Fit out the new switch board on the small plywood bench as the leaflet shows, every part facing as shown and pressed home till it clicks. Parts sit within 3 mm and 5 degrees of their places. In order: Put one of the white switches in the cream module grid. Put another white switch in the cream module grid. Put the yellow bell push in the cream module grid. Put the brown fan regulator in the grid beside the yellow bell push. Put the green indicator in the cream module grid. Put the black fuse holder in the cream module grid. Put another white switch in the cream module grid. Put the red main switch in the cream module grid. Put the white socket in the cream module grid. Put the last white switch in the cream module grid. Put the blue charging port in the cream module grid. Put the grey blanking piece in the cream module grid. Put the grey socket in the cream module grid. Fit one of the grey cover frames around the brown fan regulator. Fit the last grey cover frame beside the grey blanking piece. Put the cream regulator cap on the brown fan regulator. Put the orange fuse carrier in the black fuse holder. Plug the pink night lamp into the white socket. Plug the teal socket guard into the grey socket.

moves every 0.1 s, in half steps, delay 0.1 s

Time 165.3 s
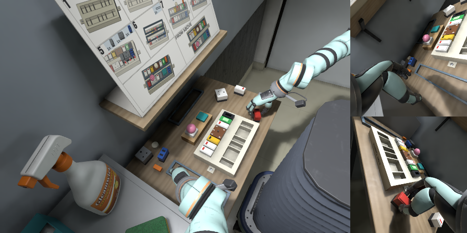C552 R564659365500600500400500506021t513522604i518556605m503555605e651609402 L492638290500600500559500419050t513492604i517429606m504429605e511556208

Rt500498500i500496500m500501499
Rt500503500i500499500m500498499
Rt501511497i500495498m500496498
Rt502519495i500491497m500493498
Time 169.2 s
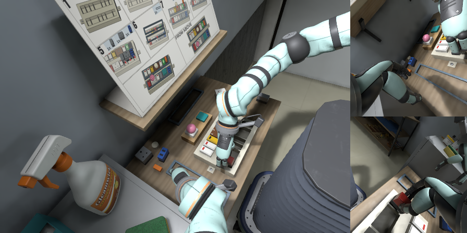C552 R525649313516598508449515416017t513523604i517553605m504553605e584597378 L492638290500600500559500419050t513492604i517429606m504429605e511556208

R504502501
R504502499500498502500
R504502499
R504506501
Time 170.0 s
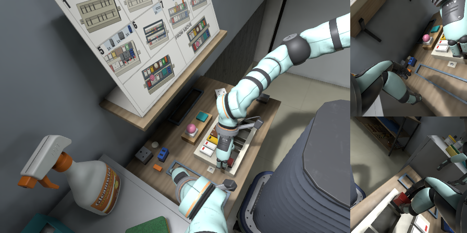C552 R525651313515599508450514415017t513523604i517553605m504552605e584598378 L492638290500600500559500419050t513492604i517429606m504429605e511556208

R511502504490500523500
R513504504490500521500
R511504504493500515500t500520493i500490496m500492496
R508504501497500508500
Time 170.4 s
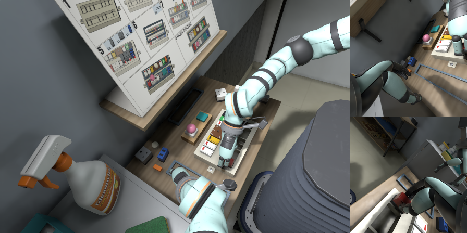C552 R526652314502600502448503414017t513523604i517553605m504552605e590603381 L492638290500600500558500419050t513492604i517429606m504429605e511556208

hold
hold
hold
Rt502526490i499485495m501489496
R502504500t504537481i499477490m501485493
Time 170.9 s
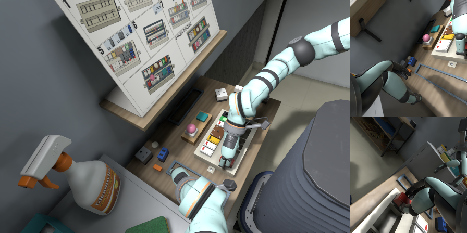C552 R527653314499600501448500414017t513523604i518553605m503553605e592604382 L492638290500600500559500419050t513492604i517429606m504429605e511556208

R502508500t505539479i499476489m501484492
R502512500t505539478i499475488m500483492
R502512500
R502510500
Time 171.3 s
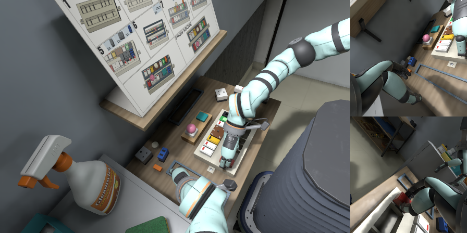C552 R527654314499600501448500414016t513524604i518553605m504552605e593605382 L492638290500600500559500419050t513492604i517429606m504429605e511556208

R502514500
R502516502
R502520502
R502522502i498475487m503485493
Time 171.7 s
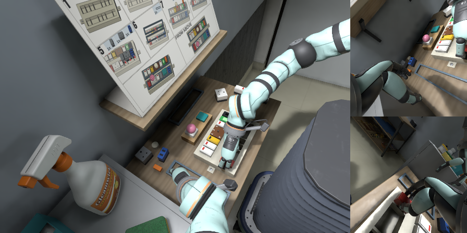C552 R527655314498600500448499414016t513524604i518552605m501552605e593605381 L492638290500600500559500419050t513492604i517429606m504429605e511556208

R502524502
hold
hold
R504508501
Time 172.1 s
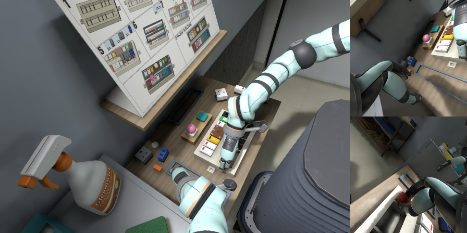C552 R526657314498600500448500414016t513523604i518552604m506551605e593606381 L492638290500600500559500419050t513492604i517429606m504429605e511556208

R504504501
R504500501
R504498501
R504498501
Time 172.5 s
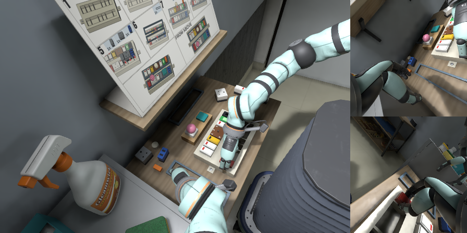C552 R526657314499600501448500414016t513523604i518552604m506552605e593606381 L492639290500600500559500419050t513492604i517429606m504429605e511556208

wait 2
R504496501t502526490i499484494m499490496
Rt500505499i500497499m500498499
Rt500499500i500501500m500501500
R504494501t500499500i500501500
Rt500499500i500501500m500502500
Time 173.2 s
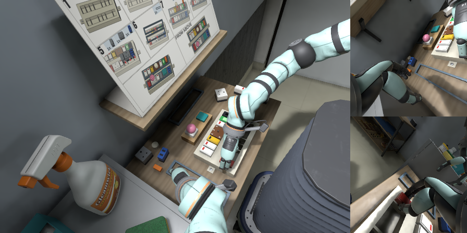C552 R527656314499600501448500414020t513521604i518554605m506553605e593606381 L492638290500600500559500419050t513492604i517429606m504429605e511556208

R502492500t500498500i500502500m500502500
R502482502t500493500i500508500m500508500
R501474506500502500500t500489500i500514500m499513500
R504470525500508500500t500487500i500517500m499516500
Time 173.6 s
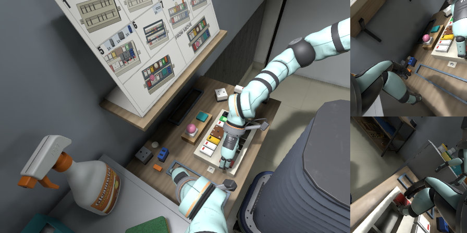C552 R526654314499600501448500414030t513517604i518559605m506559605e593605382 L492638290500600500559500419050t513492604i517429606m504429605e511556208

R506468546500514500500i500510500m498511500
R508478570500522500500e535498543
R511492589500528500500
R511498597498530500500
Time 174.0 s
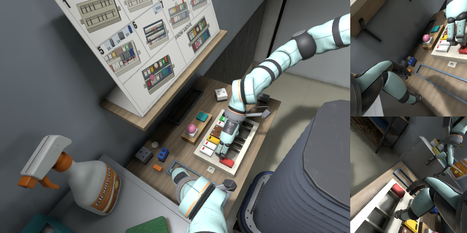C552 R527649326499600501437500422053t513506604i518572605m504572606e597603389 L492638290500600500558500419050t513492604i517429606m504429605e511556208

R511498597500530500500
R510498595500530500500i500501500
R510498595500530498500
R509498597500530498500
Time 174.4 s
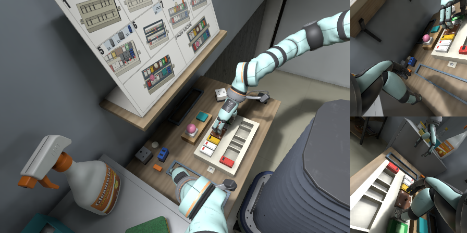C552 R529649348499600500421499439054t513506604i518572605m504572606e608603400 L492638290500600500559500419050t513492604i517429606m504429605e511556208

R510498595500530500500
R512498595500530500500
R511498597500530500500
R509496597500530500500
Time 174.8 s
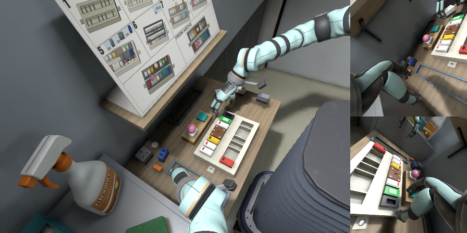C552 R531649369500600500409500459055t513506604i518573605m504572606e618600407 L492638290500600500559500419050t513492604i517429606m504429605e511556208

R510498595502528500500
R509498587502526500500
R509500577500524500500
R508508558500518500500
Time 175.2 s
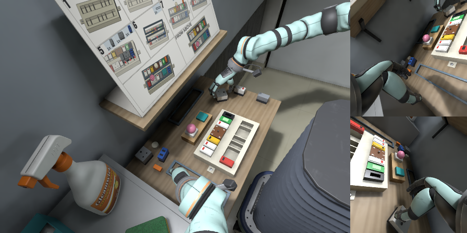C552 R532649389500600500402500478055t513506604i518573605m504572606e625597411 L492638290500600500559500419050t513492604i517429606m504429605e511556208

R506514538500512500500
R504514521502508500500
R503510507
hold
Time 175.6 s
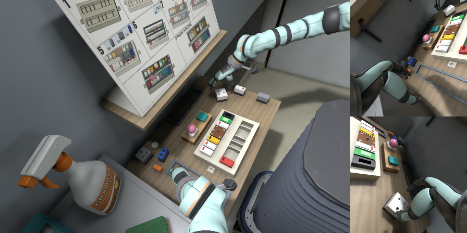C552 R533652397500600500401500487055t513506604i518573605m504572606e628597412 L492638290500600500559500419050t513492604i517429606m504429605e511556208

hold
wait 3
R500502500
R502508500
R502514498
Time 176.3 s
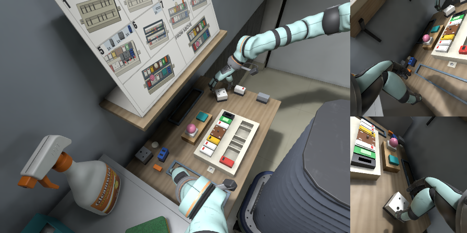C552 R533653397500600500401500487055t513506604i518573605m504572606e628598411 L492638290500600500559500419050t513492604i517429606m504429605e511556208

R502518498
R502516500
R502514500
R502510498
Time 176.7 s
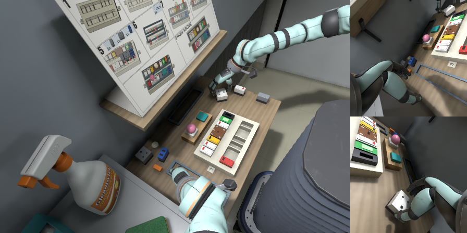C552 R533657397500600500401500487055t513506604i518573605m504572606e627600410 L492638290500600500559500419050t513492604i517429606m504429605e511556208

R502506498
hold
R502498500
hold
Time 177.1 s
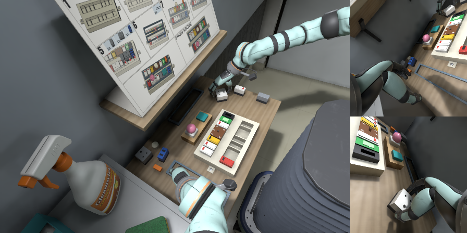C552 R533659397500600500401500487055t513506604i518573605m504572606e627600409 L492638290500600500559500419050t513492604i517429606m504429605e511556208

hold
Rt500506500i500494500m500495500
hold
Ri500495500m500495500
Rt500505500i500495500m500495500
Ri500495500m500494500
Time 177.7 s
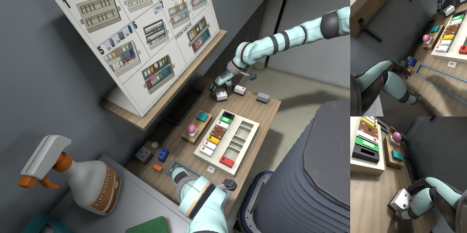C552 R533659397500600500401500487044t513511604i518567605m504567606e627600409 L492638290500600500559500419050t513492604i517429606m504429605e511556208

Rt499500500i499500500m500499500
Rt500508499i499496499m500498499
Rt501517498i500491499m500496499
Rt502522496i500487498m500493498
hold
Rt501521496i499486498m500491498
Ri499486497
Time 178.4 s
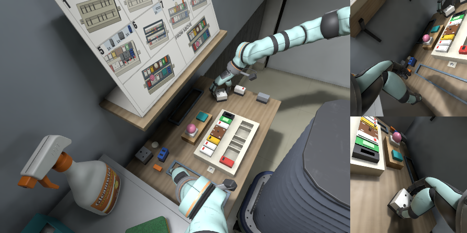C552 R533659397500600500401500487040t513513604i518565605m504565605e627600409 L492638290500600500559500419050t513492604i517429606m504429605e511556208

hold
hold
R502482500
R502462500
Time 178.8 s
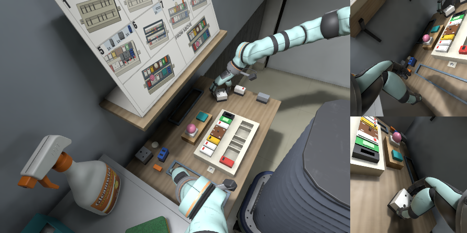C552 R533659397500600500401500487040t513512605i517564605m503565605e627600409 L492638290500600500559500419050t513492604i517429606m504429605e511556208

R502444498
R501434494500496500500
R501440474500476502500e494478513
R502456452501454504500
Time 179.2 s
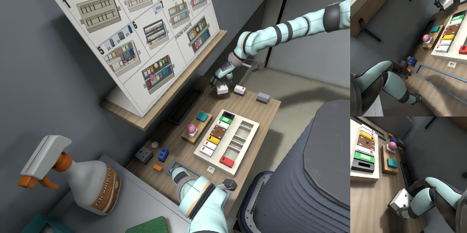C552 R533647396499600501401500483040t513512605i517564605m503565605e628596413 L492638290500600500559500419050t513492604i517429606m504429605e511556208

R503476440503442505500
R501490435505438505500
R500498431506438503500
R500498431506438503500
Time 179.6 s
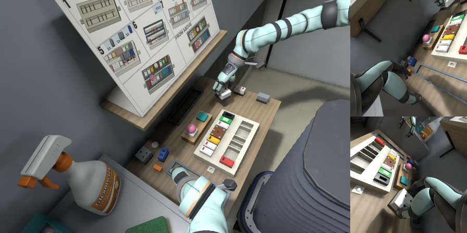C552 R533643382495600503418498443040t513512605i517564605m503565605e624593413 L492638290500600500559500419050t513492604i517429606m504429605e511556208

R502498433508438501500
R502498433510438502500
R502496433508438499500
R502496433509438497500
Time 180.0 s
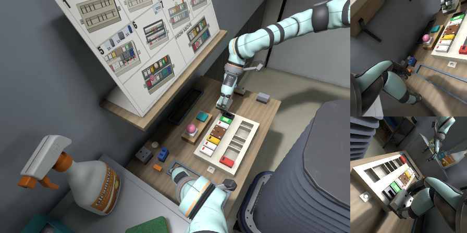C552 R533643368491599507453502412040t513512605i517564605m503565605e615593411 L492638290500600500559500419050t513492604i517429606m504429605e511556208

R502496433511440498500
R502496433511440496500
R501496435509440494500
R501496435508440491500
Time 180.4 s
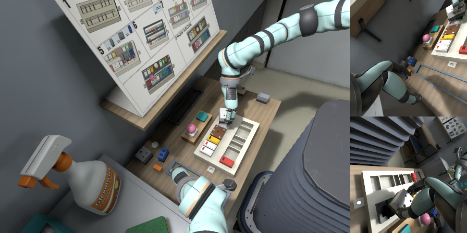C552 R533643353490599510498510401040t513512605i517564605m503565605e602591404 L492638290500600500559500419050t513492604i517429606m504429605e511556208

R501496435508440491500
R499496435506440489500
R499496435506440489500
R501496435504442489500t500522495m500493498
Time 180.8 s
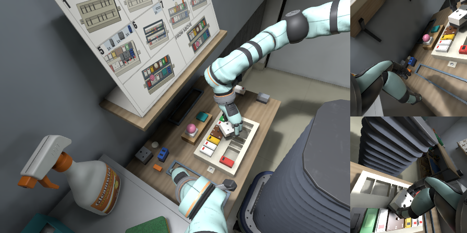C552 R532643339493599511544513411040t513512605i517564605m503565605e586588392 L492638290500600500559500419050t513492604i517429606m504429605e511556208

R502496441504446490500
R503496450504452490500
R503496460501462492500
R502496468501472496500
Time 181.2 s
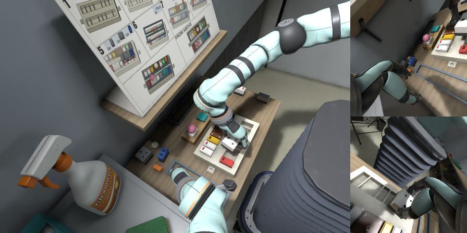C552 R532643326496599512576510435040t512513604i517564605m503565605e574585375 L492638290500600500559500419050t513492604i517429606m504429605e511556208

R501496480500482498500
R504498490500490498500
R503502496500496500500e494492489
R502506500e495492495
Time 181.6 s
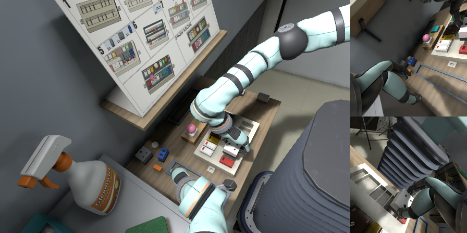C552 R532643322497599511583508445040t512513604i517564605m503565605e571583367 L492638290500600500559500419050t513492604i517429606m504429605e511556208

hold
hold
R504498501
hold
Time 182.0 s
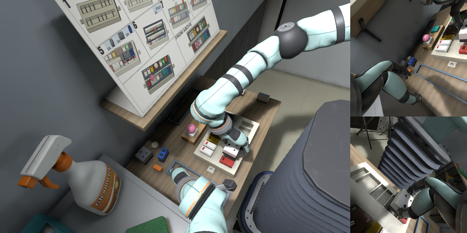C552 R532644322497599511583509445040t512513604i517564605m503565605e571582367 L492638290500600500559500419050t513492604i517429606m504429605e511556208

hold
R502496500
hold
Rt503522495m500492498
hold
R504502501
R506506501e497496495
